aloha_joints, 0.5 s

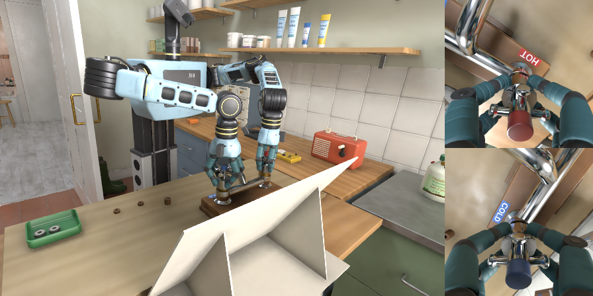R joints 100 42 -106 93 -84 80 -151, 510 -188 115, 0 0 -100, 93 36 0, 19, tips 19 -17 130, 19 18 130, -19 18 130, -19 -18 130. L joints 105 -1 -120 59 -60 73 163, 544 -10 119, 0 0 -100, -36 93 0, 20, tips 19 19 130, 19 -18 130, -19 -17 130, -19 18 130. Torso joints 770. Base. Camera 914 -685 446, -60 72 -34, 76 65 5
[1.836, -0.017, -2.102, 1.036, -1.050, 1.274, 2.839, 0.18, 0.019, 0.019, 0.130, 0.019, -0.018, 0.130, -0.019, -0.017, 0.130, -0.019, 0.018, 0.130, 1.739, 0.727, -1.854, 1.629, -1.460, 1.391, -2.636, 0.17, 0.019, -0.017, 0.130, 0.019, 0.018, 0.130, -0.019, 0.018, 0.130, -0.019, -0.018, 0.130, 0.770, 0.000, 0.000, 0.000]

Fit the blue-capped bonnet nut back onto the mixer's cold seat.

[1.826, -0.023, -2.106, 1.031, -1.053, 1.268, 2.840, 0.05, 0.017, 0.002, 0.123, 0.022, 0.008, 0.119, -0.016, 0.009, 0.117, -0.016, -0.007, 0.118, 1.739, 0.726, -1.853, 1.625, -1.458, 1.392, -2.639, 0.04, 0.018, -0.002, 0.124, 0.021, -0.006, 0.119, -0.017, -0.008, 0.117, -0.017, 0.006, 0.119, 0.770, 0.000, 0.000, 0.000]
